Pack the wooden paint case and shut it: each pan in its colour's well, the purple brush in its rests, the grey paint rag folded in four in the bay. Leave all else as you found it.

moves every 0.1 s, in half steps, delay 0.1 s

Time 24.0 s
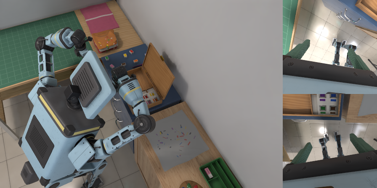C557 R475814452500600499563500422110e510780387 L411810518500600500563500422110e345791538

hold
R500496500e504508506 L500496500
R498484499e506514514 L498484499e499486497
R498470499e506510519 L498470499e499472497
R500458500e504500520 L498458499e498460495
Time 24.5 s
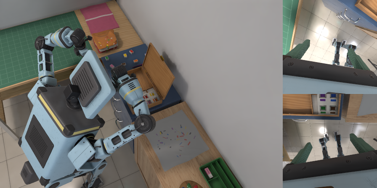C557 R475811452500600499563500423110e510781388 L411807518500600500563500422110e345790538

R500450500501500498500e497490519 L500450500501500498500e501456494
R500454500e497486514 L500454500e502460496
R500458500e497480510 L500458500e500458496
R500460500e496476507 L500460500e498456495
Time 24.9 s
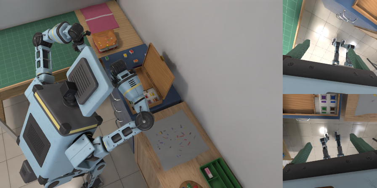C557 R475800452501600500563500423110e510779392 L410797518501600500563500422110e345781537

R500460500e496470504 L500458500e500458496
R500458500e494464499 L500458500e500458496
R500460500e495462497 L500460500e500458496
R500460500e495460497 L500460500e500458496
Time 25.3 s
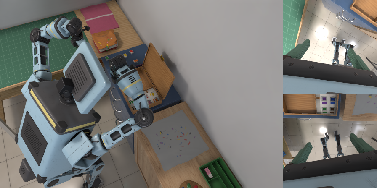C557 R475791452501600500563500423110e509772393 L410787518500600500563500422110e345771536

R502458501e495458497 L502460501e500458496
R502462501e496460496 L502462501e500458496
R500474500e498466495 L500472500e497464496
R500488500499500502500e500480496 L502486501499500502500e498478499
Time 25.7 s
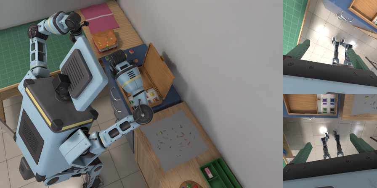C557 R475782452501600500563500423110e508763392 L411778518500600500563500422110e344762535

R502498501 L501498503
hold
hold
hold
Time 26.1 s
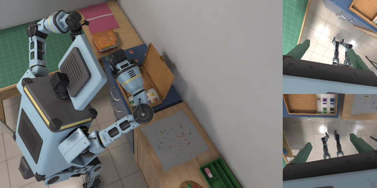C557 R476782453500600499563500423110e508761392 L411778518499600499563500422110e344759535

hold
R507508481500504500460e508492475 L484514505500500500460
R513518460500508500460e518490446 L466534514500500500460
R521524439500514500460e521482417 L448550519500500500460
